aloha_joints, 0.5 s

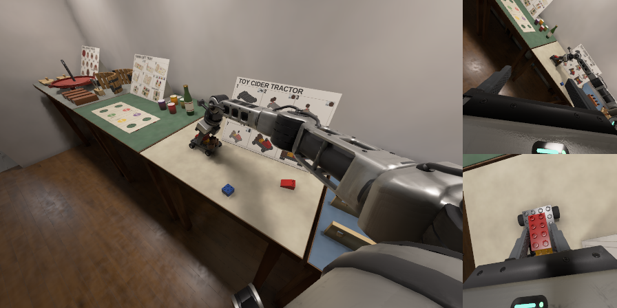R joints 76 19 -74 38 -99 57 -16, 698 -180 52, 43 26 -87, 51 -86 -1, 42. L joints -15 66 71 112 -65 90 7, 333 411 372, 72 -55 -44, -39 -83 40, 110. Torso joints 330. Base. Head -26 40. Camera 116 -37 453, 68 -34 -65, -44 -90 0
[-0.253, 1.149, 1.240, 1.961, -1.127, 1.569, 0.130, 1.00, 1.323, 0.333, -1.294, 0.659, -1.727, 0.998, -0.271, 0.38, 0.330, 0.000, 0.000, 0.000, -0.459, 0.706]

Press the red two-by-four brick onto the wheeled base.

[-0.254, 1.148, 1.240, 1.963, -1.128, 1.568, 0.130, 1.00, 1.387, 0.214, -1.296, 0.439, -1.703, 1.094, -0.368, 0.38, 0.330, 0.000, 0.000, 0.000, -0.457, 0.706]
